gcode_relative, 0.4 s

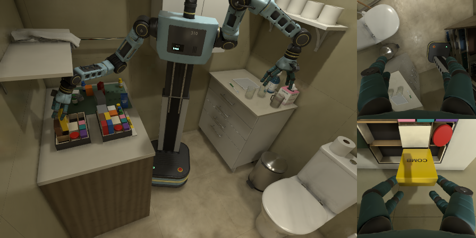R 391 -631 182, 22 -42 -88, 89 45 0, 69, tips 18 -42 131, 19 43 131, -19 36 131, -19 -36 131. L 326 464 461, 0 0 -100, 0 -100 0, 112, tips 19 66 131, 19 -66 131, -19 -66 131, -19 66 131. Base. Camera 1164 -81 863, -77 8 -64, 0 99 13

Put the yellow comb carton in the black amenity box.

T1 G91 G1 X1.0 Y-6.0 Z-17.3 A0.0 B0.0 C0.5 S53.8
T1 M100 (thumb) 0.0 -1.2 0.0
T1 M100 (index) 0.0 2.7 0.0
T1 M100 (middle) 0.0 1.0 0.0
T1 M100 (ring) 0.0 -1.8 0.0
